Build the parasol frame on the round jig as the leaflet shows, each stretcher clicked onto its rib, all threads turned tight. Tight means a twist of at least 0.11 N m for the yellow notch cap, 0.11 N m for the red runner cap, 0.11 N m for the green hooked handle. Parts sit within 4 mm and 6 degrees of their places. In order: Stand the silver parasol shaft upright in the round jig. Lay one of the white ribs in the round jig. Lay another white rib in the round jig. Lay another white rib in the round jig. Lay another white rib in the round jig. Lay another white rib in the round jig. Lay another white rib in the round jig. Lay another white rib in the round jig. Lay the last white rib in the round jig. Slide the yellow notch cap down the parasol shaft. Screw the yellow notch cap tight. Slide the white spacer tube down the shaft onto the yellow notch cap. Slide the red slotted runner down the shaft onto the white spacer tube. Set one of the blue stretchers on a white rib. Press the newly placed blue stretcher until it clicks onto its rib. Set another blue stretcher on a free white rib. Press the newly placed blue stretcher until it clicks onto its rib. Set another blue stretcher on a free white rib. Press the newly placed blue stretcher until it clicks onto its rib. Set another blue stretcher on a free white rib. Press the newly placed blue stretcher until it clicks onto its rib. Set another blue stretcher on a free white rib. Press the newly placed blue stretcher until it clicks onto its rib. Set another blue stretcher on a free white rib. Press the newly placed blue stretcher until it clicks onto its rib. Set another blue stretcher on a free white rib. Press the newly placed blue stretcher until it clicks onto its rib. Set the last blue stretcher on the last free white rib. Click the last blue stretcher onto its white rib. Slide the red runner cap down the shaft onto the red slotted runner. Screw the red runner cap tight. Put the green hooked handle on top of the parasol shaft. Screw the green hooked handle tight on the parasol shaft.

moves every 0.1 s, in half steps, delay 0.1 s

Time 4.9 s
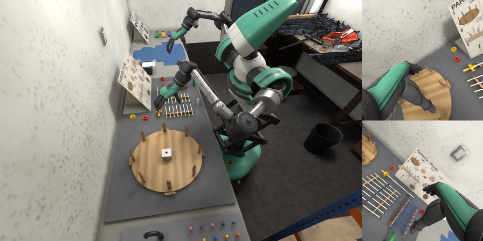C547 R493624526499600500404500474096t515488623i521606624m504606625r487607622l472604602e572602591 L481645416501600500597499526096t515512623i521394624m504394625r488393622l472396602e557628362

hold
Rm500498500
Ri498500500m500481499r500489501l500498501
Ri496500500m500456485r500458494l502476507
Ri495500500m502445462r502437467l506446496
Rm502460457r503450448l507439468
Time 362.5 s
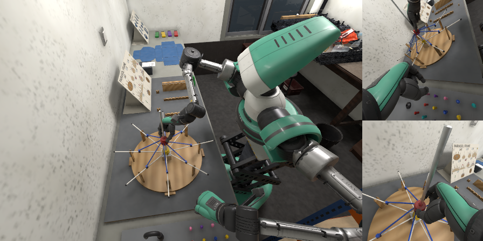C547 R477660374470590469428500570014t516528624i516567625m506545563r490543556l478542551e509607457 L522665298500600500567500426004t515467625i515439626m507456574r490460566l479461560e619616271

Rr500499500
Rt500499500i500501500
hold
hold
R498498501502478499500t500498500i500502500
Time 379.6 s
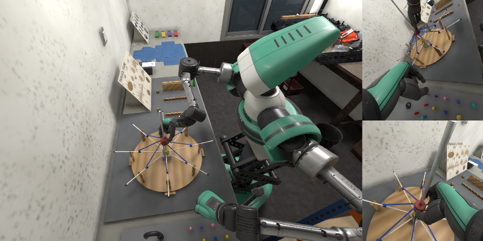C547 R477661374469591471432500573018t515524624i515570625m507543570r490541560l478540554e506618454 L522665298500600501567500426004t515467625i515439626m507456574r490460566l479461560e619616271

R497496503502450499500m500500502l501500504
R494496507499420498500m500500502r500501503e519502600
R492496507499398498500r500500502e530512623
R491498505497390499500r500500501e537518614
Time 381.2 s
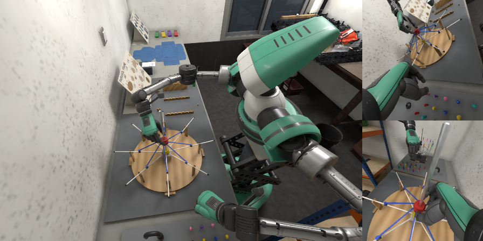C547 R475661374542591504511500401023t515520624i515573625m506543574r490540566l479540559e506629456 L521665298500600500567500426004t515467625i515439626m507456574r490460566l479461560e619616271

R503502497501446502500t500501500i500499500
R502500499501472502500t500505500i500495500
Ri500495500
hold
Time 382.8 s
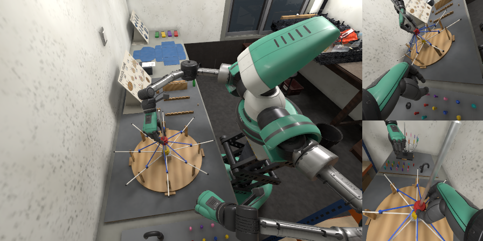C547 R476661375539591488467501406013t515527624i516566625m506543566r490540559l479541554e508629469 L522665298500600501567501426004t515467625i515439626m507456574r490460566l479461560e619617271

R507502506498586501500m500501497l500501498e534446566
R507502506500578500500e523452538
R508500503500578500500r499501499e517446517
R507502502500578500500
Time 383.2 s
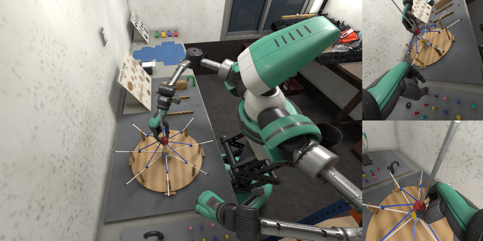C547 R476661375524591466418500443014t515527624i516566625m506544563r490541557l478541552e515619484 L522665298500600501567500426004t515467625i515439626m507456574r490460566l479461560e619616271

R509502501500582500500
R509502501500592500500r500501499e484468453
R508500499502602499500e474462420
R507500497502608499500e468466390
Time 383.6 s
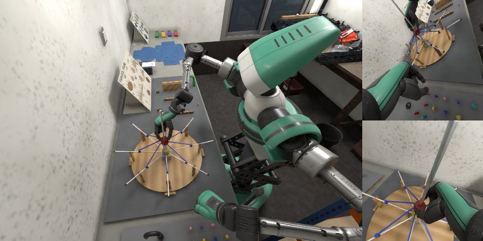C547 R477661375499591458400500503014t515527624i516566625m506544563r490542556l478542551e515611481 L522665298500600500567500426004t515467625i515439626m507456574r490460566l479461560e619616271

R509500495503608501500e470478372
R507500495503590501500e480490386
R505500496502564499500t502509498i501491498e489498416
R504500499502534499500t500503499i500497499
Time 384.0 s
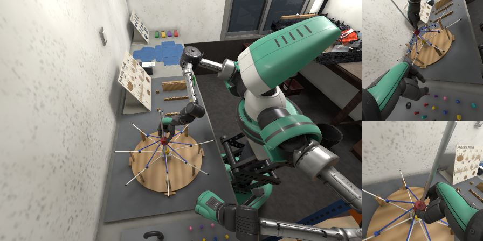C547 R477661375472591469425500566014t515527624i516566625m506544563r490542556l478542551e509606458 L522665298500600500567500426004t515467625i515439626m507456574r490460566l479461560e619616271

R502500499t500499500i500501500
Rt500499500i500501500
Rt500498500i500502500
hold
hold
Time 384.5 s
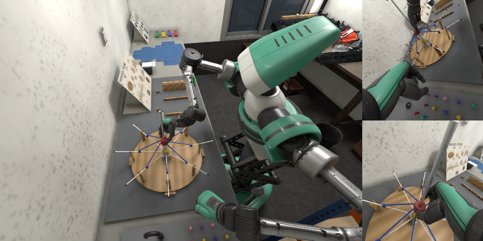C547 R477661375469591472432499573017t515524624i515569625m506544563r490542556l478542551e509606453 L522665298500600500567500426004t515467625i515439626m507456574r490460566l479461560e619616271

Rt500499500i500501500m500499503r500499502l500499502
Rm500500506r500499504l501497503
Ri500501500m500500506l500498505
Rm500500506r500499506l500499503
Rm500500502l500500502
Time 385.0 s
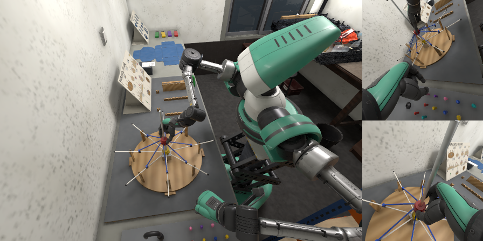C547 R477662375469591472432499573019t515524624i515570625m506544568r490541560l479539555e509606452 L522665298500600500567500426004t515467625i515439626m507456574r490460566l479461560e619616271

Rm500500502r500499505l501500502
R500498500500496500500t501497500i500503500m500500502r500500502
R501498502498476501500r500500502l501500502
R497496503497450499500t500497500m500500502l500500502
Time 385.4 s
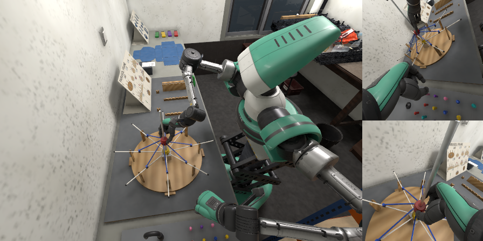C547 R477662374469591472431499572020t515523624i515571625m507544572r490540565l479539558e509606453 L522665298500600501567500426004t515467625i515439626m507456574r490460566l479461560e619616271

R494498507497420499500t500499500m500500502e516508603
R494498507498400501500e527514620
R493498505498392501500e532528616
R493496503500394500500e532522588
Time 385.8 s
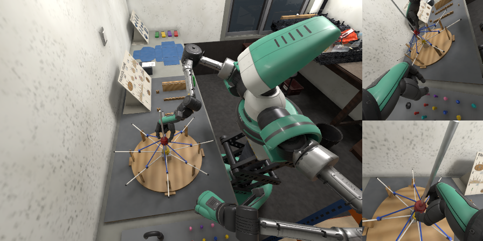C547 R477661375488591460404500528023t515520624i515574625m507544574r490540566l478539559e512608472 L522665298500600501567501426004t515467625i515439626m507456574r490460566l479461560e619616271

R492496501498404501500e525516559
R491494499498416501500e511518530
R493500498498424501500e497532508
R492496495498426501500
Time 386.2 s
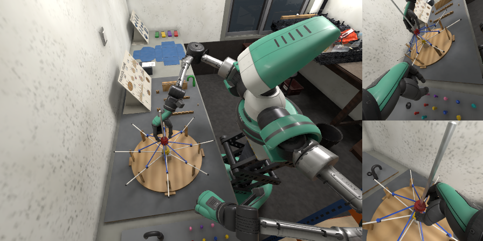C547 R477661375517591463409501459023t515520624i515574625m507544574r490540566l478539559e517612485 L522665298500600500567500426004t515467625i515439626m507456574r490460566l479461560e619616271

R492500495497426499500e479570480
R493498494498424501500e471586458
R496502495498412501500
R498502494498400501500
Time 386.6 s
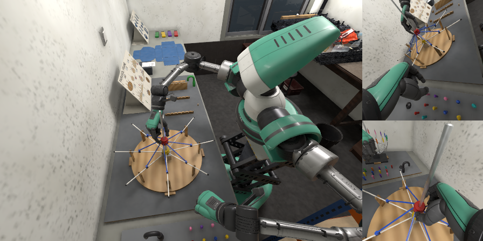C547 R476660374535591477443500418023t515520624i515574625m507544574r490540566l478539559e513625480 L522665298500600500567500426004t515467625i515439626m507456574r490460566l479461560e619616271

R498498490498394501500
R500502489498394501500t500501500i500499500
R503502490500408500500t500502500i500498500
R502502495501430502500t500509499i500492499m500500498r500500498l501500499
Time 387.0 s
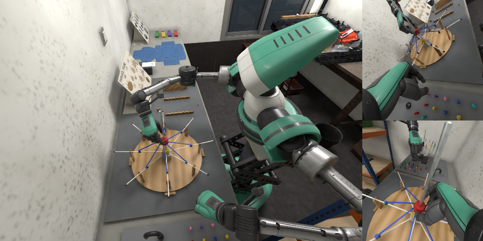C547 R476661374542591505515499401023t515520624i515574625m507544574r490540566l478539559e506631454 L521665298500600500567500426004t515467625i515439626m507456574r490460566l479461560e619617271

R502500499501460504500t500503500i500497500m499500500r500500499l501500500
R501498502501484502500t500506500i500494500r500501500
Rt500499500i500499500m500500501r500500501l500500501
Rt501509498i501490498m500500499r500500499l500500499
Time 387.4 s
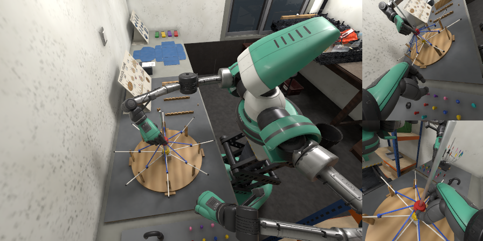C547 R476661374538591518547498412016t515525624i515569625m506543574r490540565l479539559e506629437 L522665298500600500567500426004t515467625i515439626m507456574r490460566l479461560e619617271

Rt501517495i502483495m500500497r500500497l500500497
R498500501503502501500t502521493i503480493
R499500503503518501500t502520494m500500497r500500497l501500497e497498536
R500500504500542500500t502521494i502479493m500500497r500500497
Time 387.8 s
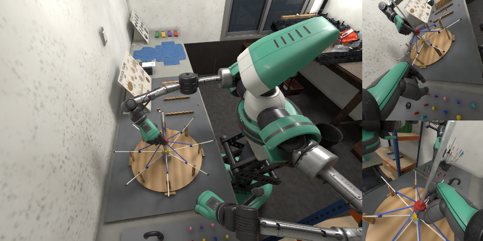C547 R476661374537591519547499412013t515528623i516566625m506543571r490540563l479539557e506628437 L522665298500600501567500426004t515467625i515439626m507456574r490460566l479461560e619617271

R499500509500568500500m500500497l501501498
R500500511500590500500t503521494m500500497r500500497l500500498e508512645
R500500511500602500500e522500648
R502500510500606500500m500500497r500501497l500500498e535486635
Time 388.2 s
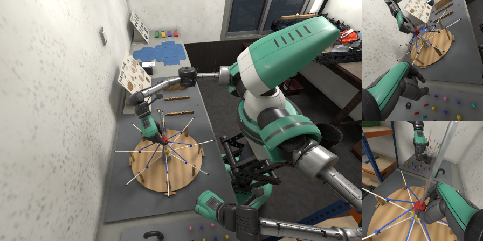C547 R476661374542591502504500400012t514528624i515566625m506544568r490540560l479540554e506630459 L522665298500600501567501426004t515467625i515439626m507456574r490460566l479461560e619617271

R505502509498602501500e537464608
R507500508498590501500m500500497e534452577
R507500506497580499500m500501498r499501498l500501499e528450549
R508502503499578498500e519456527
